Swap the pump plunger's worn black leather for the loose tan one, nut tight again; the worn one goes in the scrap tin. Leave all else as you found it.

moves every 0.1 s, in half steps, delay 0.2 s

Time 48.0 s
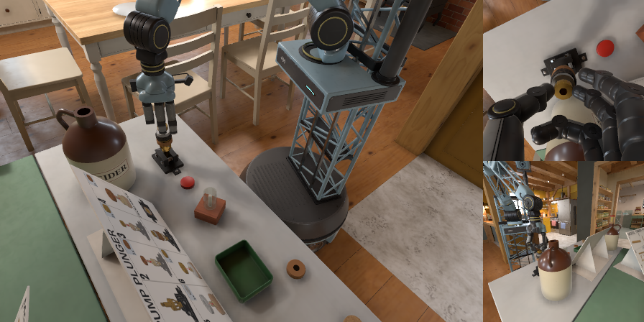C546 R449648431500600500545500411026t500474677i530530678m500523680r470474624e495502504

R499498502500488500500
hold
hold
R500482500500504500500
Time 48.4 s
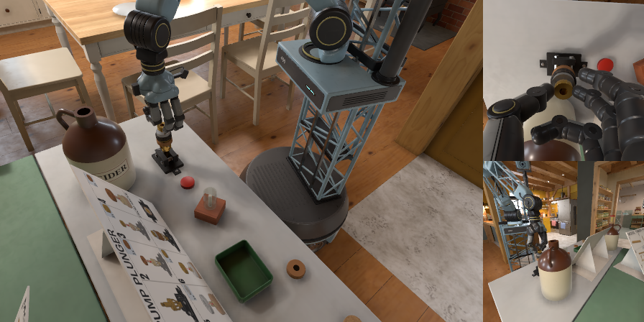C546 R449648431500600500560500420026t500474677i530530678m500523680r470474624e494504507

R500464500500510500500
R500446502500528500500
R501438504500546500500
R500428510500560500500
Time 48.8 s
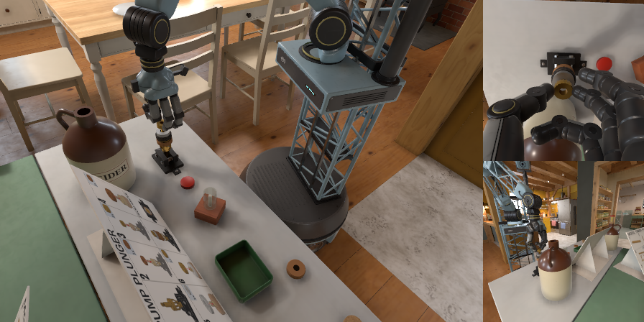C546 R449642431500600500552500415026t500474677i530530678m500523680r470474624e498500507

R503422520500568500500
R507432537500572500500e567454504
R511450555502572500500
R511486569500572498500
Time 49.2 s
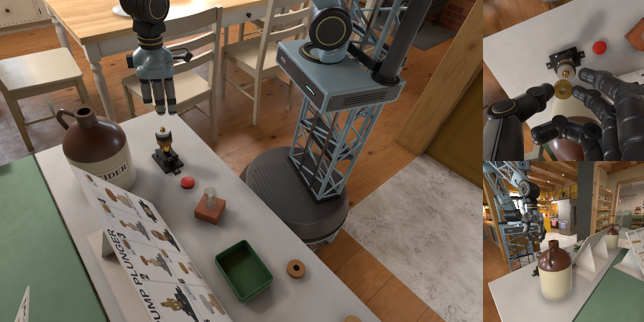C546 R450628434499600499514500401026t500474677i530530678m500523680r470474624e512489507

R512516573500570498500
R510538574501570498500
R508548568502570500500
R505556561500570500500
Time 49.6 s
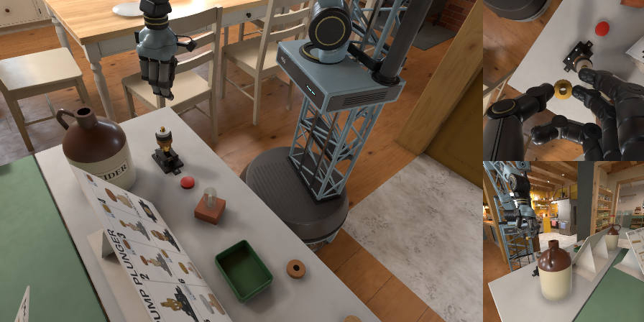C546 R452628451500600500455500411026t500474677i530530678m500523680r470474624e520484508

R497560556500570500500
R485566547500570500500
R476570535500570502500
R465570519502570501500
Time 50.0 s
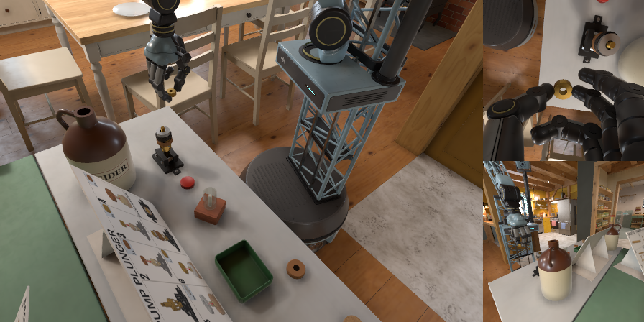C546 R451641463500600499416500445026t500474677i530530678m500523680r470474624e516486506

R458568506502572500500e440540467
R449564492500572500500e439544461
R444560483500570502500e443546452
R441554471500570502500
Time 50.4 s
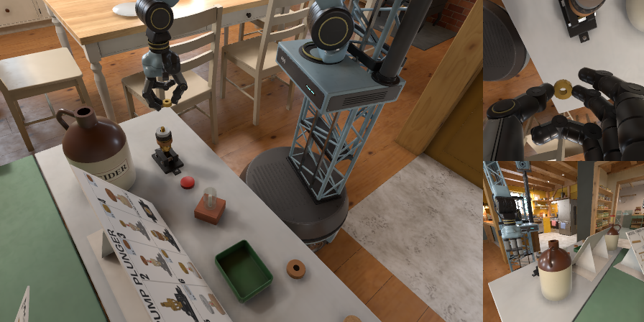C546 R443656465501600500400501496026t500474677i530530678m500523680r470474624e504495499

R442552467500570502500
R441552469500570502500
R443554469500570502500
R445556468500570502500
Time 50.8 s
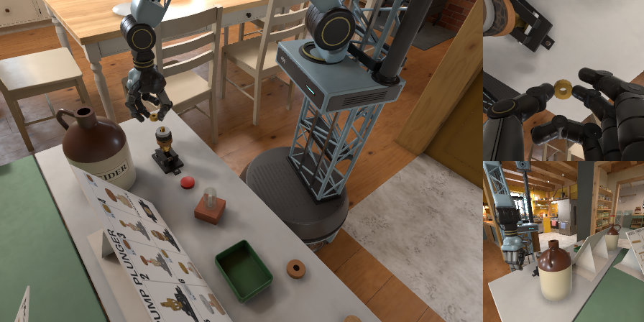C546 R432666460501600500409501541026t500474677i530530678m500523680r470474624e493506487

R452556471500566502500
R466550479501554504500
R479542489501540504500
R490532494500520502500
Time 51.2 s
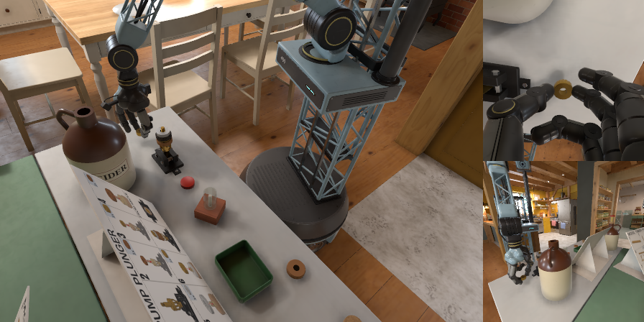C546 R421678454501600500440501580026t500474677i530530678m500523680r470474624e485517475

R498524499
R500512498
hold
Rt500502499m500497498r500501495
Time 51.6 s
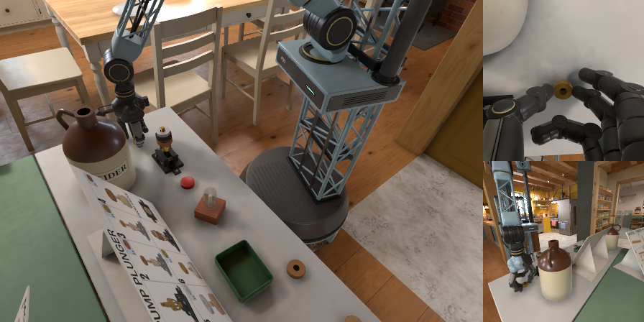C546 R419685453500600500451500587026t500474677i530530678m500523680r470474624e483521472

Rt500504498m500496497
Rt500488499m500504498
R500500502t500481500m500508499
R500500502500502500500t500479500m500511500
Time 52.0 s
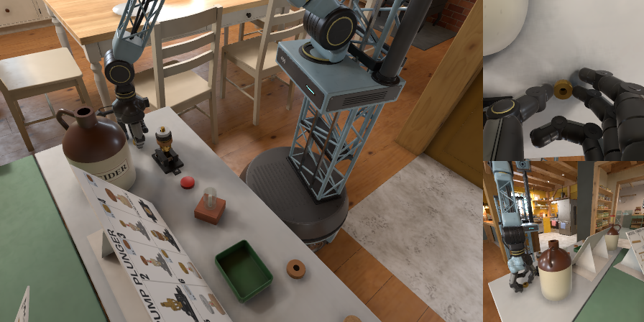C546 R419685452500600500450500587029t500472676i530530678m500524678r470475620e483521472

Rt500479499m500506501
Rt500490500m500500501
Rt500497500m500498500
Rt500502500
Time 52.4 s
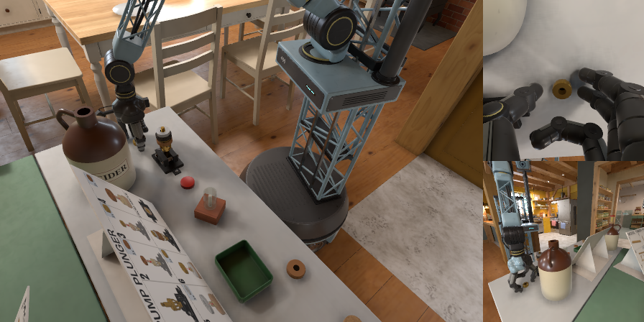C546 R419685453500600500451500587059t500450676i530530678m500533678r470475619e483521472

hold
Rt500502500
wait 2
R500478500497500503500e510480516
R502452500494500508500e525458527
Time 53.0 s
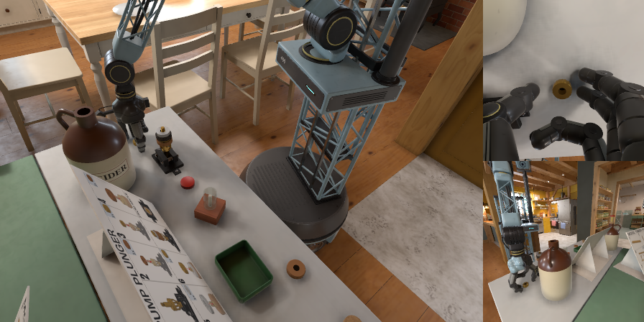C546 R419685453500600500451500587057t500451676i530530678m500531678r470475619e483521472

R506422499490500519500e548430536
R508406492486500526500e566416542
R514398482483500531500
R523402468481500531500
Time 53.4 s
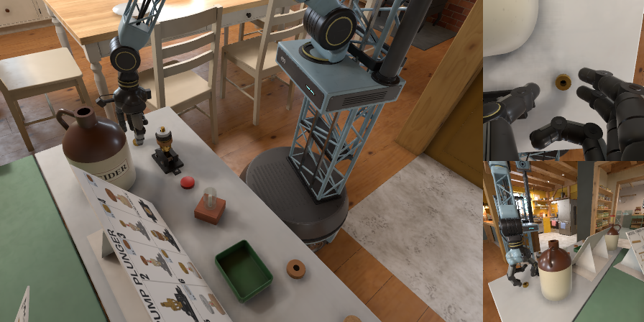C546 R420668451485598492451500587057t500451676i530530678m500531678r470475619e492508479

R535420448479500532500
R548438435479500534500
R567450438481502533500
R583454451481502531500
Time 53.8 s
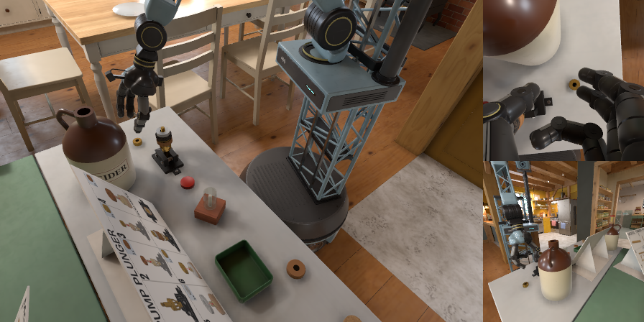C546 R426653442464591480451501587057t500451676i530530678m500531678r470475619e509493484

R595462475481500531500
R592474496481500531500
R572496501485500524500e509494504
R544514502489500515500e484510492
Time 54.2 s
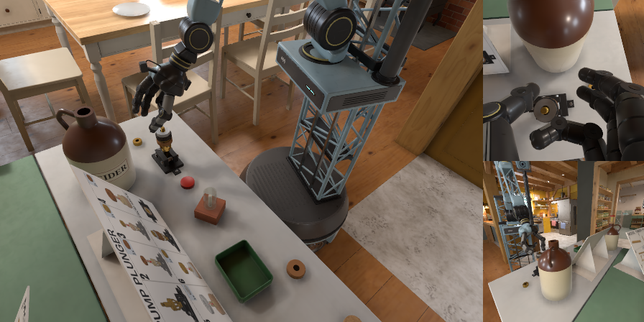C546 R444644435444577469452501588057t500451676i530530678m500531678r470475619e521485486

R516518500494500508500
R504510501
hold
hold
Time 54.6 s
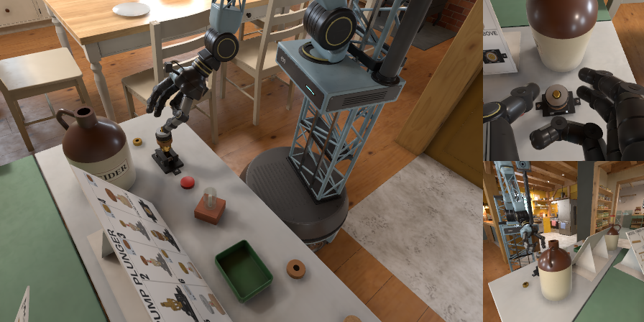C546 R450646435438571465452501588057t500451676i530530678m500531678r470475619e519487484

R497518497
R497536495
R495544497
R498538499
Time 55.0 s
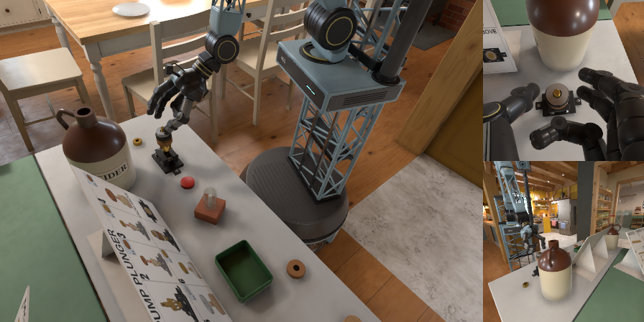C546 R450651434439571465452502588057t500451676i530530678m500531678r470475619e515490483

R500522500
R500508500
hold
hold
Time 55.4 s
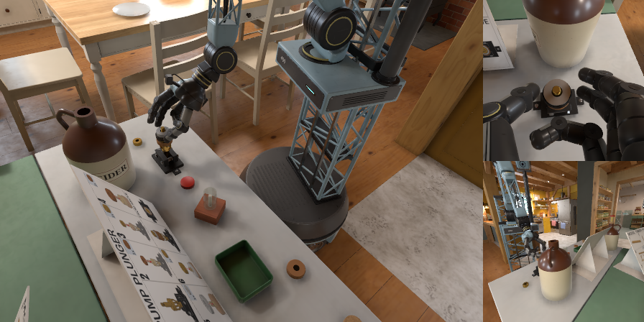C546 R449655434439571465452502588057t500451676i530530678m500531678r470475619e509494481

Rt500508500m500490500
Rm500492501
Rm500491501
Rm500490500
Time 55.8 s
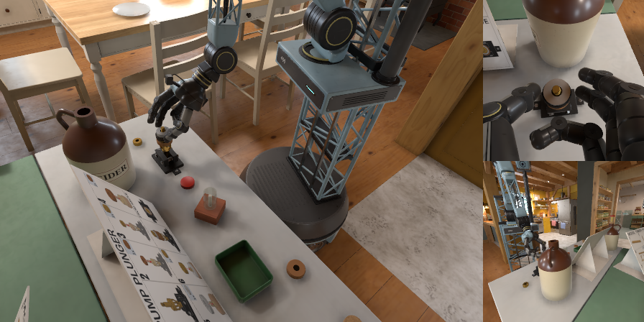C546 R449655434439571465452502588044t500457676i530530678m500524679r470475619e509494481

Rm500492499
Rt500503499m500492498
Rt500504499m500490497
Rt500505499m500487496
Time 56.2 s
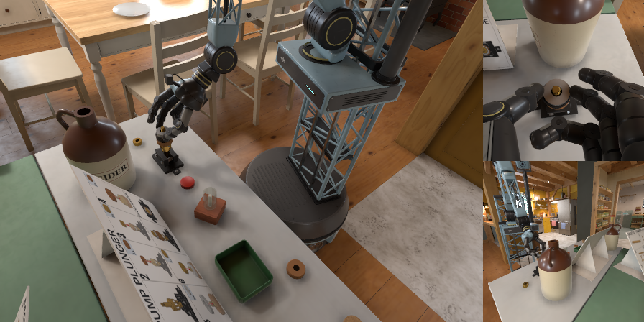C546 R449655434439571465452502588037t500458676i530530678m500518679r470475619e509494481

Rt500506499m500485494
Rt500507499m500484494
Rt500508499
Rt500509499m500485494
R502498500t500510498
R500482500t500511498
R498464500t500511498
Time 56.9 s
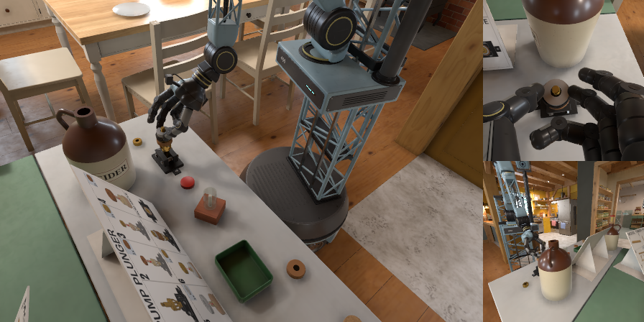C546 R450654434439571465452502588034t500459676i530530678m500516679r470475619e509493481

R490452509500502500500t500511498
R478456518500504500500
R453472534500506500500
R430490552500508500500
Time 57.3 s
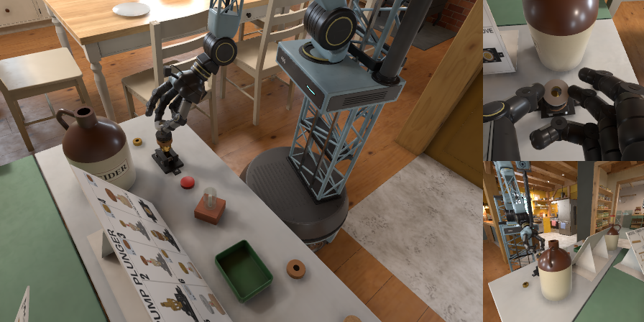C546 R446646437438571466453501589034t500459676i530530678m500516679r470475619e517488485

R420508561500510500500
R422522560500510500500
R432544552500508500500
R443566545500508500500
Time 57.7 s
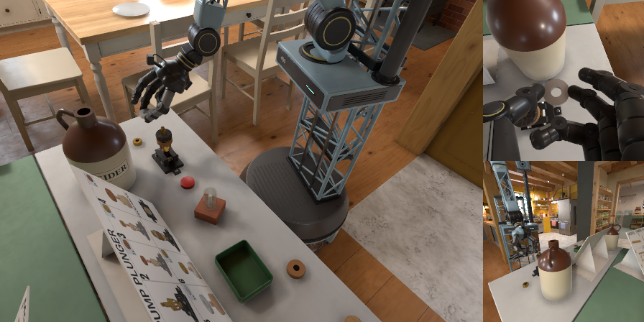C546 R430648449436571471460501591034t500459676i530530678m500516679r470475619e511490491

R459586533500510500500e419566489
R474594521500510500500
R486594510500510502500
R493588506500510502500
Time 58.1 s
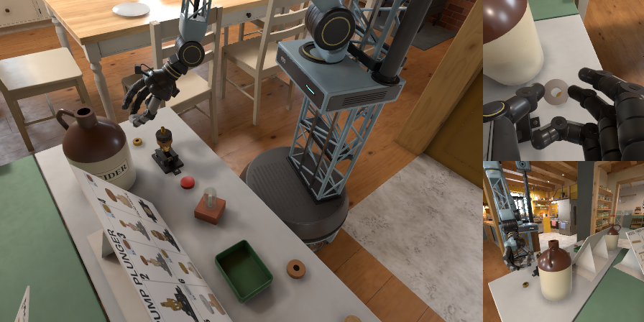C546 R422664455435571474465502594034t500459676i530530678m500516679r470475619e494504491

R497570503
R500548502500504500500
R502522500
R501506498
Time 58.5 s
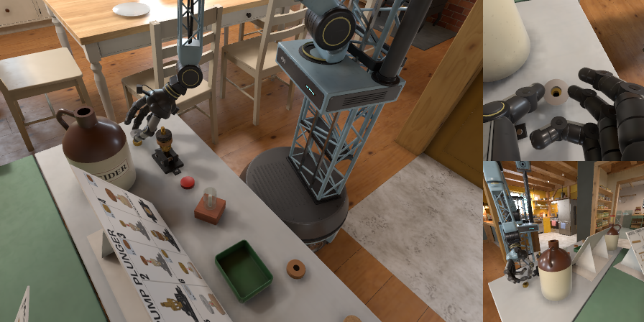C546 R420680456433571477469502595034t500459676i530530678m500516679r470475619e483517488

hold
hold
R498506499
R497514495
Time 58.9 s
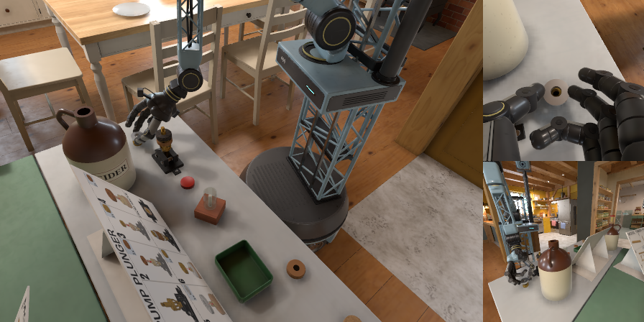C546 R421680456433571478470502595034t500459676i530530678m500516679r470475619e482517487

R497518495
R500516498
R500508500
hold
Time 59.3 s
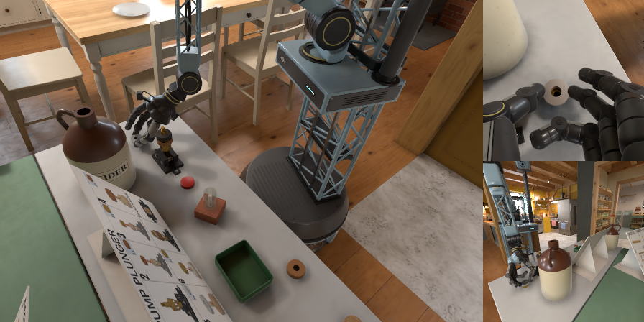C546 R420684455433571478470502595034t500459676i530530678m500516679r470475619e480521486

hold
Rt500488500m500509500
Rt500473499m500507499
Rm500507499
Rt500476498m500507500
Rt500492500m500503501
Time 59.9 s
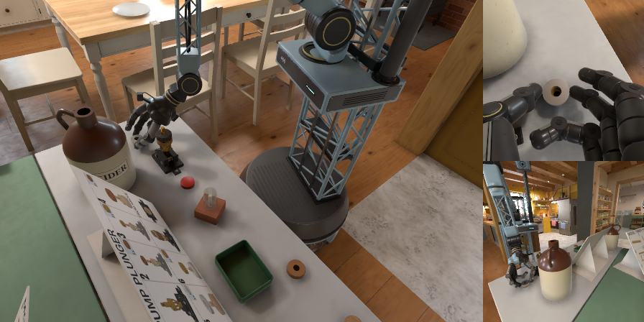C546 R420684455433571478470502595054t500444676i530530678m500521678r470475619e480521486

Rt500500501
Rt500504501m500499500
hold
Rt500503500
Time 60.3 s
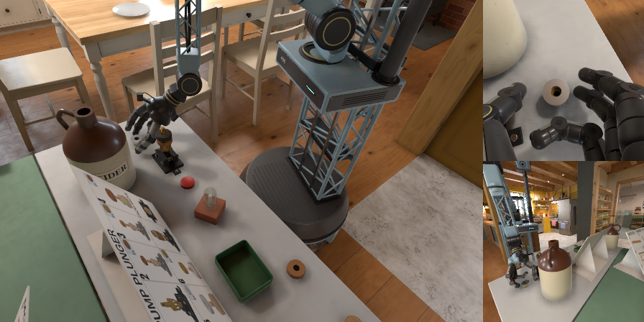C546 R420684455433571478470502595069t500433676i530530678m500525678r470475619e480521486

Rt500502500
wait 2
R500478500
R500452500500498500500
R501424498500494500500
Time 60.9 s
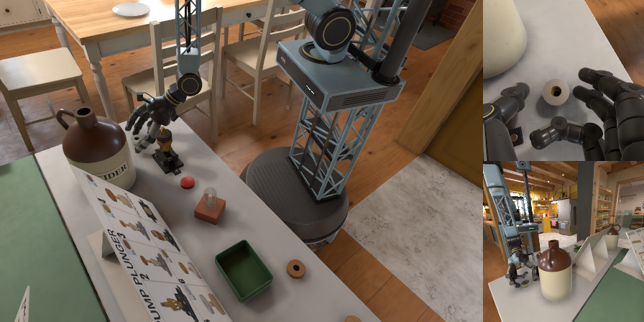C546 R420683455433571478470502595066t500435676i530530678m500525678r470475619e481520487

R504408493501492498500e569422512
R507400480501492498500
R516402465501490498500
R528418446501490498500
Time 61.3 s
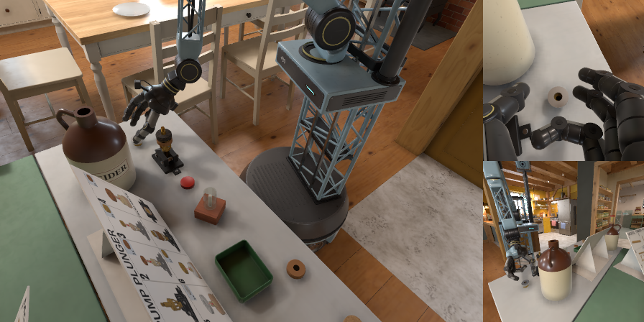C546 R421664453435572475465501594066t500435676i530530678m500525678r470475619e494504489

R541434430500490498500
R559448432500490498500
R576454448501490498500
R588460472501490498500
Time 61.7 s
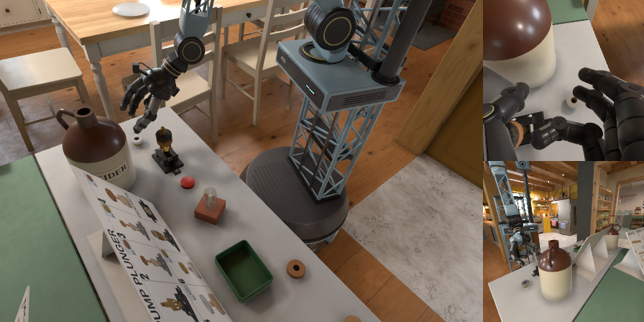C546 R428651442437572471459502591066t500435676i530530678m500525678r470475619e510492486

R590472488501490498500
R567494498
R539514501500496498500
R515516501
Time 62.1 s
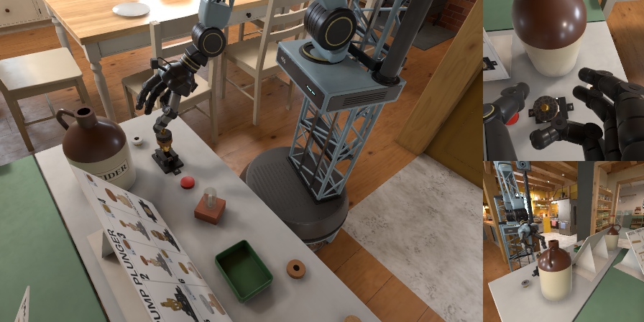C546 R446643437440574468453501588066t500435676i530530678m500525678r470475619e521485486

R504508501500498500500
hold
hold
R496516499
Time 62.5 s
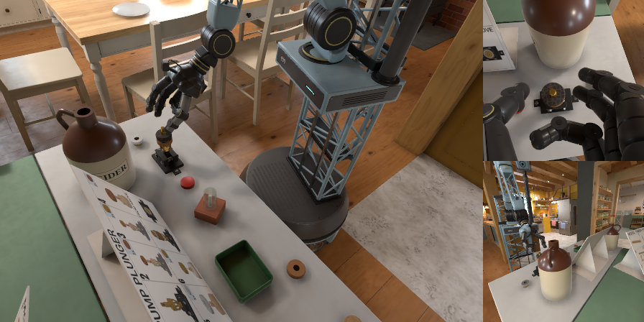C546 R450646437441574467452501588066t500435676i530530678m500525678r470475619e520486486

R495532497
R495542495e460530479
R497542497
R500538500
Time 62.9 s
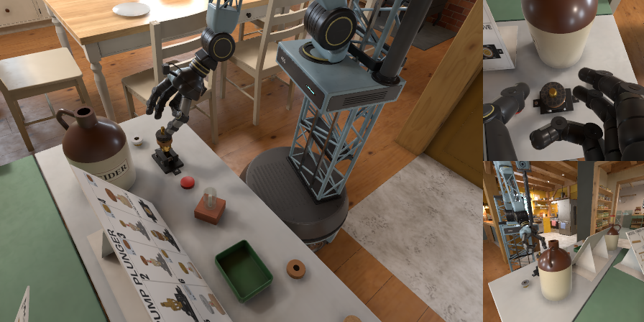C546 R449650436441574467452501588066t500435676i530530678m500525678r470475619e514490483

R500532500
R500518500
R502506500
hold
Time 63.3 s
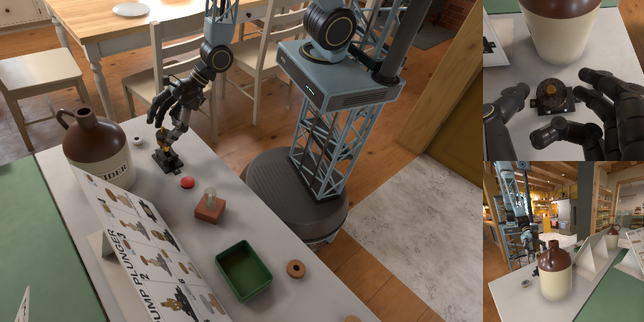C546 R448658436441574467452501588066t500435676i530530678m500525678r470475619e508495481

R500500500
Rt500514500m500491500
Rm500492501
Rm500491500
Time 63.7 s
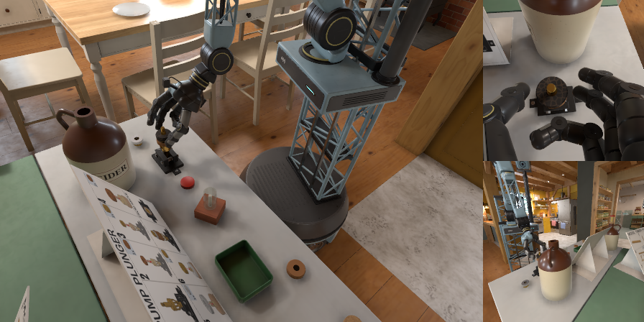C546 R448658436441574467452501588056t500441676i530530678m500521678r470475619e508495481

Rm500494500
Rt500503500m500495499
Rt500504500m500492498
Rt500506500m500489497
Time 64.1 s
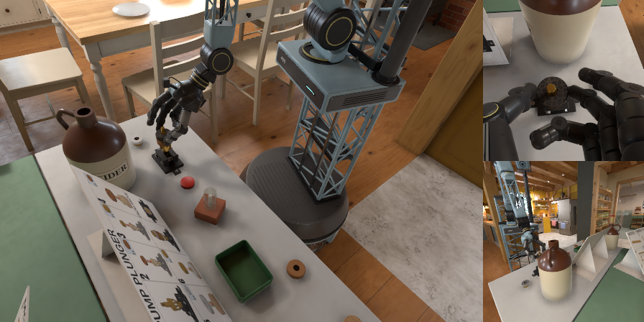C546 R448658436441574467452501588045t500447676i530530678m500515679r470475619e508495481

Rt500508500m500487496
Rt500510499m500486495
Rt500511499m500485494
Rt500513499
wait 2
R500480500
R500458500
R502444500
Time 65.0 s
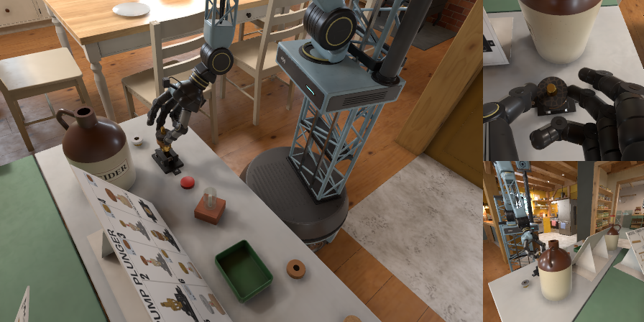C546 R448657435441574467452501588043t500448676i530530678m500514679r470475619e509494481

R505446495500498498500
R519456469501492496500
R535466440503486495500
R547484414505484495500
